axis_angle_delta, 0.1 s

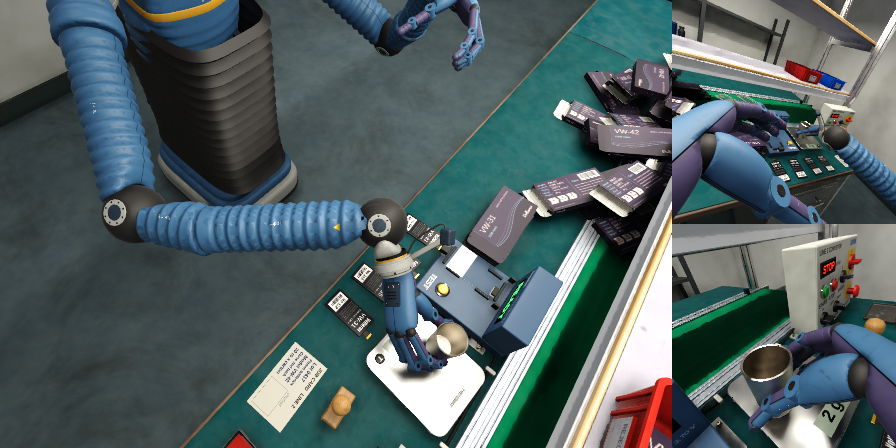R 1068 -292 814, 75 21 -62, 29 -96 3, 56, tips 15 4 144, 23 76 142, 6 75 142, -10 70 137. L 713 91 1024, -3 -92 -40, -99 9 -12, 116, tips 15 27 139, 23 -111 142, 6 -111 142, -11 -111 137. Camera 984 -556 1460, -27 42 -86, 76 65 8

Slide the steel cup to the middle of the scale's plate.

right position: 0.0 0.0 0.0; gripper: 4.1; thumb: 0.1 0.6 0.1; index: -0.1 -0.8 -0.2; middle: 0.0 -0.4 -0.1; ring: 0.0 0.1 0.0
left position: 0.0 0.0 0.0
